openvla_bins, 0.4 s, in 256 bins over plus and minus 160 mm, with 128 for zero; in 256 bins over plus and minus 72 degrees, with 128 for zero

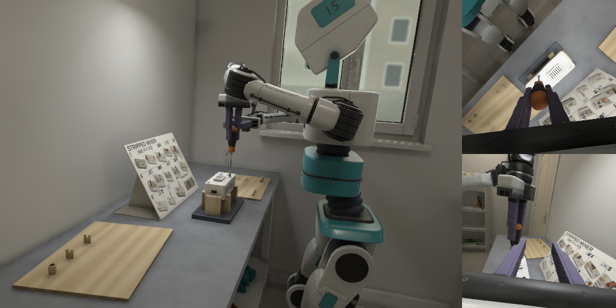R 3 -126 1432, -50 20 -84, -87 -16 47, 55. L 6 -67 1290, -6 98 17, -77 7 -64, 29. Base. Camera 486, 6 -98 -20

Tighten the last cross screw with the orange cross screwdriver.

128 128 128 128 128 128 110 130 119 125 129 107 124 1 128 128 128
